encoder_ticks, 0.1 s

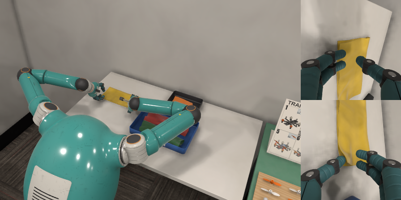R joints 116 59 -83 128 40 -62 102, 538 14 43, 63 43 -65, 72 0 70, 19, tips 0 -18 146, 12 17 146, -12 17 147. L joints 96 88 -63 138 -133 71 83, 542 220 45, 70 -6 -71, 71 0 70, 18, tips 0 18 145, 12 -17 147, -12 -17 147. Torso joints 322. Base. Camera -632 -590 1163, 71 29 -64, 42 -91 5
3369,2716,1104,3503,2498,1346,3207,19,0,-18,146,12,17,146,-12,17,147,3139,3046,1327,3614,539,2856,2987,18,0,18,145,12,-17,147,-12,-17,147,322,0,0,2048

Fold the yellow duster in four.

3376,2718,1112,3525,2507,1327,3216,19,0,-18,146,12,18,146,-12,17,147,3143,3059,1336,3638,552,2868,2995,18,0,18,145,12,-17,147,-12,-17,147,322,0,0,2048
